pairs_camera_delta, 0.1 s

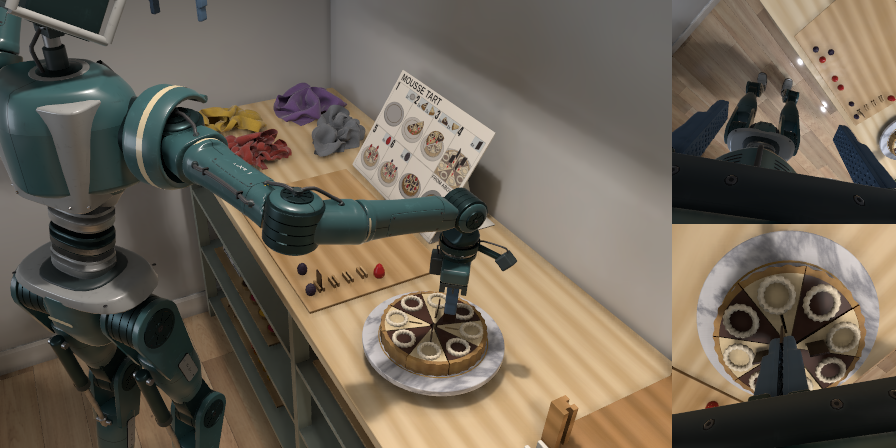R 211 150 1195, 0 83 56, -23 55 -80, 2. L -332 -448 1369, 0 82 57, 90 24 -36, 110. Base. Camera 928, 0 -82 -57

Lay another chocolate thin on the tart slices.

R: position x=+2 y=+2 z=+0 rotation rx=+0.0 ry=+0.1 rz=+0.0 grip=+1
